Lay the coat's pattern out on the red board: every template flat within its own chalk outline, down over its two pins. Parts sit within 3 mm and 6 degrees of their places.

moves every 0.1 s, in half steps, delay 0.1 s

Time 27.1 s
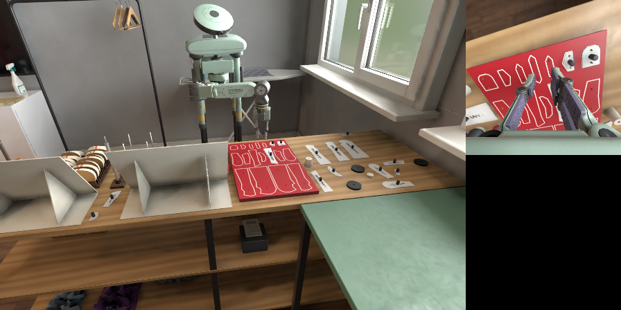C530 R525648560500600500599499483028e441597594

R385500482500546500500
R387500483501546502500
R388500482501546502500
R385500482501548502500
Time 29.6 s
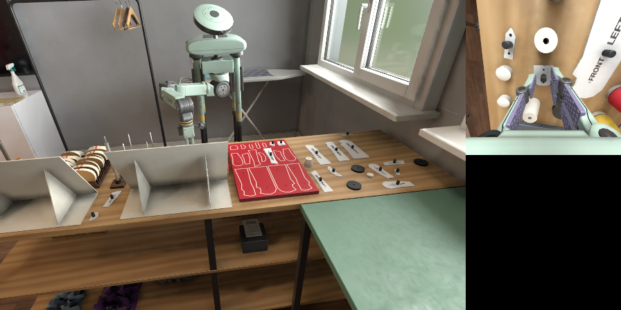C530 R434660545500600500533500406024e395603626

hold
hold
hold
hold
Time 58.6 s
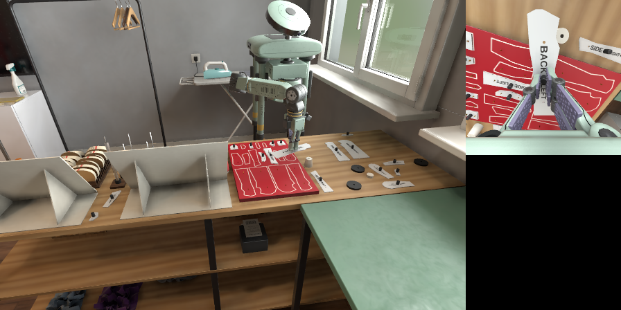C530 R559641515501600501540500408009e499584583

R413500441498586501500e496522491
R410502440498588501500
R411502442499586503500
R411500442499586503500
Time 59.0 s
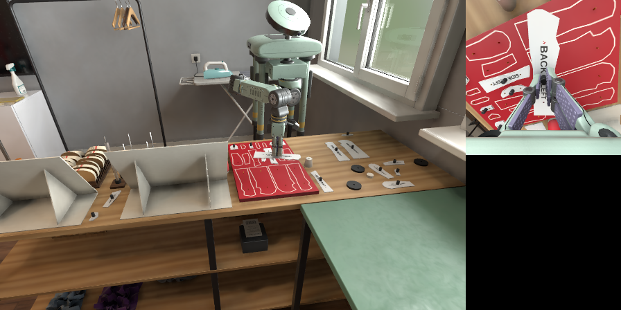C530 R540641502501600500478500403009e499586582

R410500440498588501500
R413502441498586501500
R414506443499584503500
R423524448499574503500
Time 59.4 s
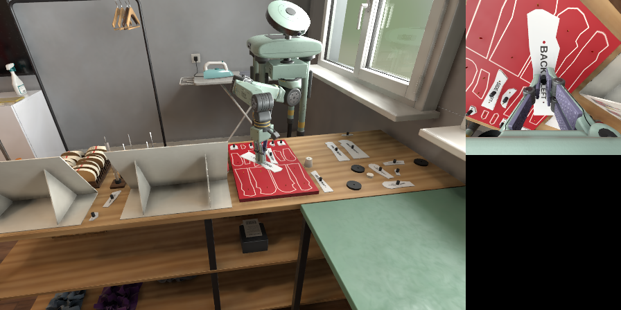C530 R519642489501600500420501440009e502587577

R436542457498562501500
R456554467497544502500
R474552479498526504500
R489540491499512503500
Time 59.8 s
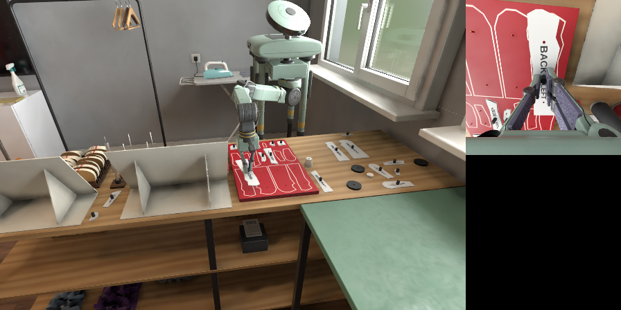C530 R505649479501600500402501482009e505592570

R498524497
R502512499
hold
hold
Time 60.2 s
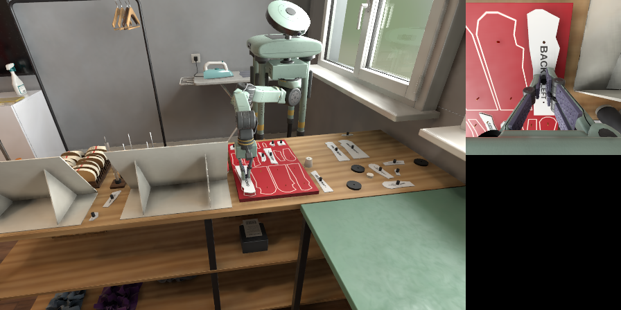C530 R504655478500600500401500488009e505595569

hold
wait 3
R500502500
R500504500
R500508500
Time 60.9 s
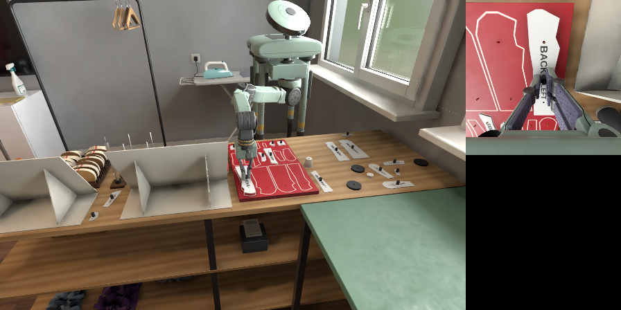C530 R504655478500600500401500487009e505595569

R500510500
R500510500
R500508500
R500506500
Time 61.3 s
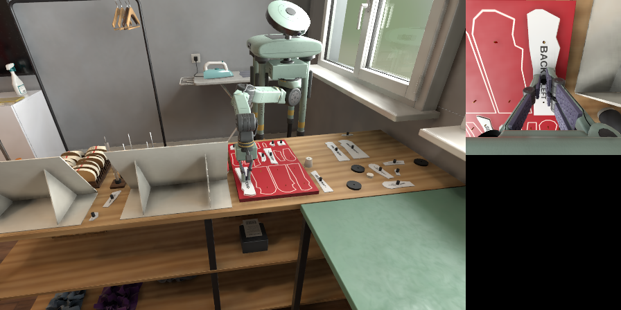C530 R504657478500600500401500487009e505596569

R500504500
hold
hold
R500502500500500500512
hold
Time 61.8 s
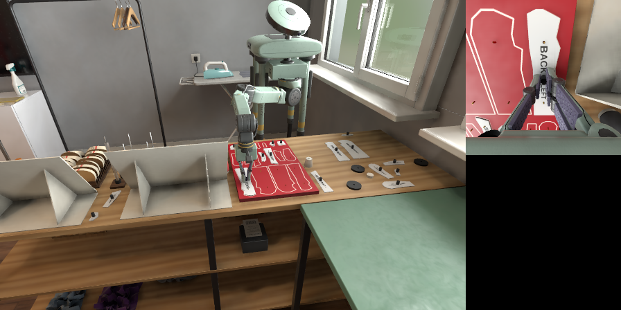C530 R504658478500600500401500487009e505596569

hold
hold
hold
hold
R500492500
